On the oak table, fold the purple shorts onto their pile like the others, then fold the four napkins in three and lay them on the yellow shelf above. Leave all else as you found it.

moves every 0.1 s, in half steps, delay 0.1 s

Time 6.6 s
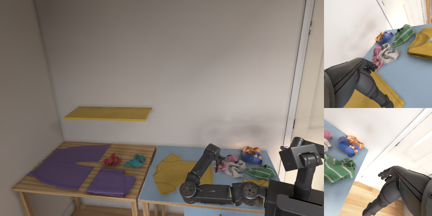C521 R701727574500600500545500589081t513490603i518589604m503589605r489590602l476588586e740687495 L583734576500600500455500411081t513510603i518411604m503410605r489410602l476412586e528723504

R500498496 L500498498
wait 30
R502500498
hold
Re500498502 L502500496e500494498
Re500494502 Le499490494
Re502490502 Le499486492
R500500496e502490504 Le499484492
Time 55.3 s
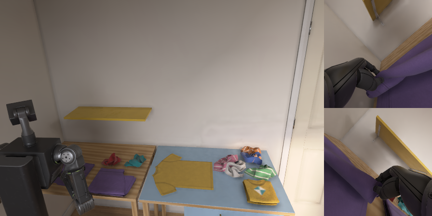C521 R337759619510583555515444582000t514540601i521550607m507548606r489540603l477541592e378747518 L244764660504585553493553415000t518460602i518448607m501457605r489461602l477460591e233744543

R499522488502500500500 L500502496504500500500
L500500498
hold
hold
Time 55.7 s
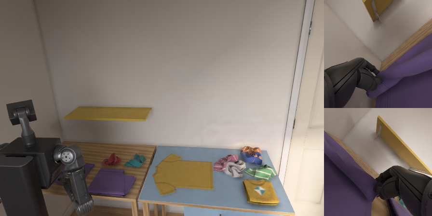C521 R337764617510582556514443581000t514540601i521550607m507548606r489540603l477541592e378746515 L244765659504584555493555417000t518460602i518448607m501457605r489461602l477460591e233744542

hold
Li498528487
Rt501515491i496485493m497493495r499507501l498507501 Lt498483490i499518492m502503497r500493501l497493502
Rt499491501i497502498m497508498r499517501l497515502 Lt496508501i500499498m502488500r499483501l497481502
Rt499473503i498515499m498515499r499522500l500525500 Lt495527503i500485499m501478501r499475500l499476501
Rt500469503i499517499m500514499r500520499l501520499 Lt494530503i499484499m501483500r500479499l502479499
Rm500513500r501512499 Lt496525500m501486499r501488499l503491499
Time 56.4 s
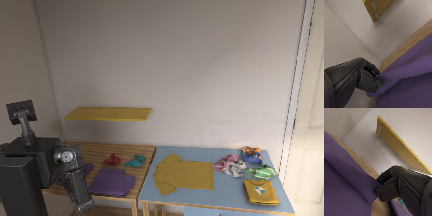C521 R337764617510582556514443581011t513531603i518554605m504555605r488555603l475557594e378746515 L244765659504584555493555417012t515469603i518445606m502445606r488445603l474443594e233744542

Rt500491500r501507499l501505499 Lt499509499i500495499m501494499r501494499l502494498
Rt500499500i500501500m500503500 Lt500501500i500499500l501497499
hold
Li500501500
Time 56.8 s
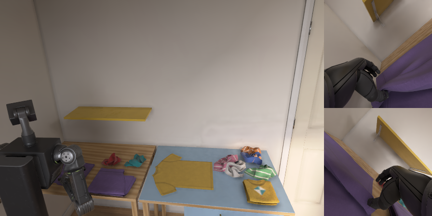C521 R337764617510582556514443581045t513510604i518568605m504568605r489568602l477569592e378746515 L244765659504584555493555417046t512491604i518432605m503432605r489432602l477431592e233744542

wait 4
R500500496 L500498496
R499500488 L499498488
R496498476 L496498476
R492498461 L494498457
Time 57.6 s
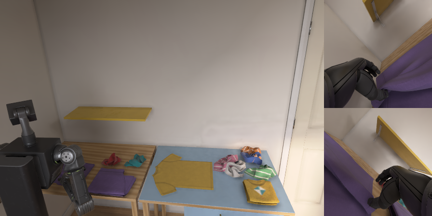C521 R337764616510582556514443581044t513511604i518568605m504567605r489569602l477569592e378746514 L244765659504584555493555417045t512489605i518433605m503432605r489432602l477430592e233744541

R489498451502498500500 L493496445
R489496447 L496494439498500500500
R491496447 L498492441
R495496451 L501492446
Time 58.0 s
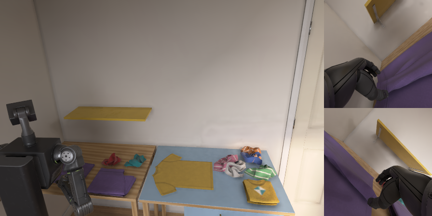C521 R335764610509582557514442581044t513511604i518568605m504567605r489569602l477569592e379744508 L243765652504583555493555417045t512489605i518433605m503432605r489432602l477430592e232742533

R496494455 L503490450
R498490460496500500500 L509486455494500499500
R502488464490500501500 L512482457490500501500
R503480466486500501500 L514474459486500503500
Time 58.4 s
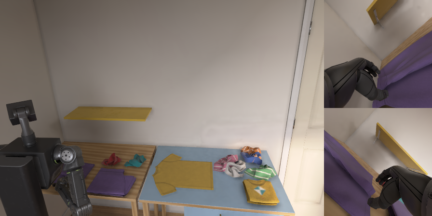C521 R334763601509582557514443581044t513511604i518568605m504567605r489569602l477569592e380742502 L243763641504584553493554416045t512489605i518433605m503432605r489432602l477430592e232740524

R507470469482500502500e502490482 L516468461482500502500
R509460471481500504500e499492486 L520460464482500502500
R511454475481500504500e497494490 L521456466482502502500
R508460481486500503500 L521460474484502500500
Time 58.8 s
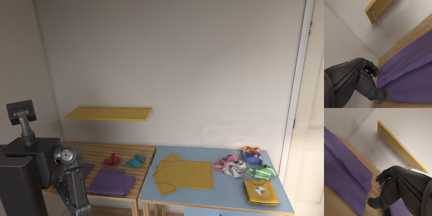C521 R335758595508587548514451586044t513511604i518568605m504567605r489569602l477569592e380740498 L246758634503589545493545411045t512489605i518433605m503432605r489432602l477430592e233739520

R507470487488500501500 L516466481488500501500
R505482494 L511480491
R502492498 L506490497496500500500
hold
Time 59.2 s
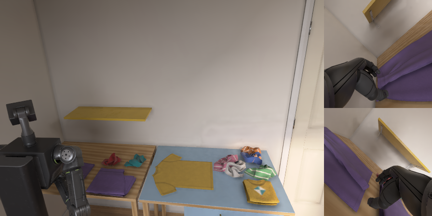C521 R336753592507591542515458589044t513511604i518568605m504567605r489569602l477569592e379739497 L249752630503592538492538408045t512489605i518433605m503432605r489432602l477430592e232739521

hold
hold
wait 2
R502500502
hold
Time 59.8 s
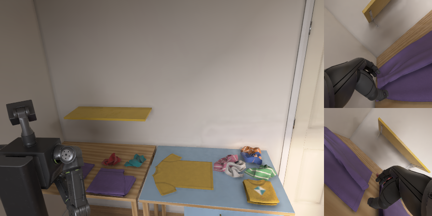C521 R336752592507591541515458590044t513511604i518568605m504567605r489569602l477569592e379739497 L249752630504593537492537407045t512489605i518433605m503432605r489432602l477430592e232739521

hold
hold
L502500500
R500502500
Re504490500 Le504492498
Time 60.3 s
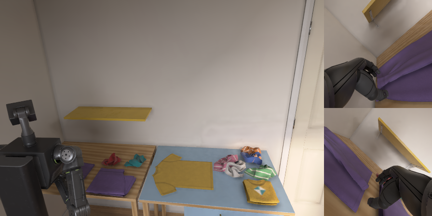C521 R336752592507591541515458590044t513511604i518568605m504567605r489569602l477569592e379740497 L249752630504593537492537408045t512489605i518433605m503432605r489432602l477430592e232739521

Re506482499 L500500500e507484495
Re508472499 Le509474493
Re510466499 Le509468491
R502502498e510460499 Le509462491
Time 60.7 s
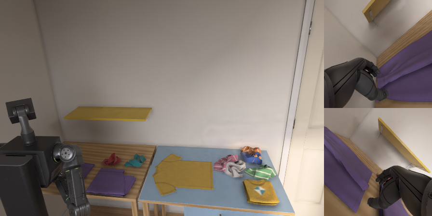C521 R336753592507591541515458590044t513511604i518568605m504567605r489569602l477569592e379737497 L249752630503593537492537407045t512489605i518433605m503432605r489432602l477430592e233737521

Re510454499 L502502500e509458491
Re508452499 Le511454491
Re508450501 Le511452493
Re506450503 Le511450493
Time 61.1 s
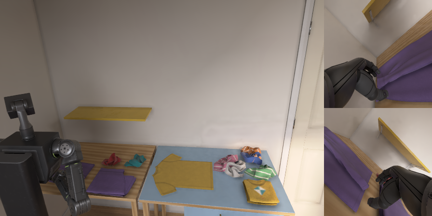C521 R336753592507591541515458590044t513511604i518568605m504567605r489569602l477569592e381729497 L249752630504593537492537408045t512489605i518433605m503432605r489432602l477430592e234730519

Re504450502 Le509450495
Re504450504 Le508450497
Re502450504 L500498498e508452499
R500498500e501454506 Le508454499
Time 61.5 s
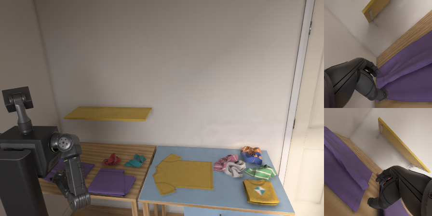C521 R336753592507591541515458590044t513511604i518568605m504567605r489569602l477569592e382720498 L249752630504593537492537408045t512489605i518433605m503432605r489432602l477430592e236721519

Re499460506 Le506460501
Re500466504 Le504466502
R502498500e500472504 L500498500e504472502
Re500478504 Le502478502
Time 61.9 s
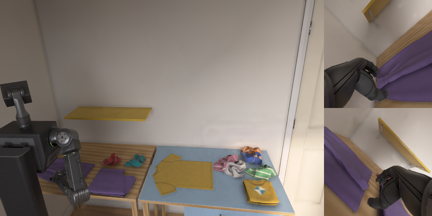C521 R336753592507591541515458590044t513511604i518568605m504567605r489569602l477569592e382713498 L249752630504593537492537408045t512489605i518433605m503432605r489432602l477430592e237714519

hold
hold
hold
R494498520496498502500t500498500i500502500m500502500r500502500l500503500 L511498511496500502500t500502500i500497500m500498500r500498500l500497500
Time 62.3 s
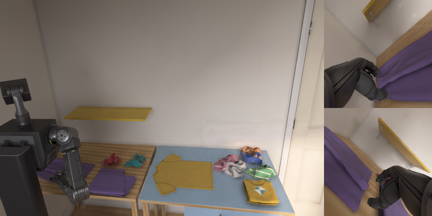C521 R336753592507591541515458590044t513511604i518568605m504567605r489569602l477569592e382710499 L249752630504593537492537408045t512489605i518433605m503432605r489432602l477430592e237711519

R488498541490494501500t500492500i500507500m500508500r500507500l501505500 L524498526492502501500t500508500i500492500m500492500r500492500l500493499
R479500570484490500500t500487500i500513500m500513500r500512500l501509498 L538502544486504503500t500513500i500487500m500487500r500488500l500489497
R475502588478488502500t500487500i500513500m500513500r500512500l500509497e479532590 L545504557480504504500t500513500i500488500m500488500r500488500l500490497
R472506596476486502500i500508500 L546510561476506504500
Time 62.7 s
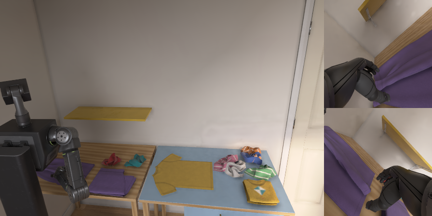C521 R334753600506593535512464593064t513501604i518578605m504578605r489578602l477577591e380713504 L253752635503595532491532406065t512499605i518422606m503422605r489422602l477421590e239713524

R473506592474484503500 L544512561476506504500
R476510584474484503500e502518619 L541516554476506504500
R481510574474484503500e512510620 L535516548476506504500
R485516567474484501500e511504610 L530518541476506504500
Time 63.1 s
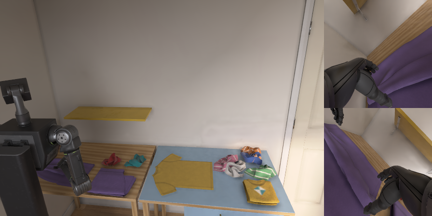C521 R329755616502598520503480598075t513495604i518583605m504583605r489583602l477581589e376718523 L261755645502599517487517402075t512505605i518417605m503417605r489417602l477417588e243717540

R490518557474484501500 L525522535476506504500
R493520548474486501500 L519526528476504504500
R498524540474486501500 L514530523478502504500
R501540532474490501500 L510540521478502504500
